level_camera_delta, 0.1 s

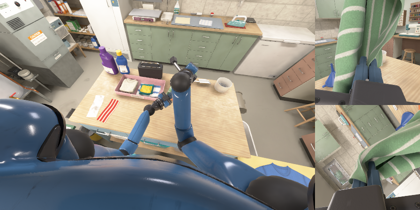R 181 382 466, 42 40 82, -50 85 -16, 6. L 127 578 462, 81 -11 57, 58 24 -78, 6. Base. Camera 851, 0 85 53, 100 0 0

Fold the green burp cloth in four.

R520508494499485499494 L494496500503498511494 B500500500
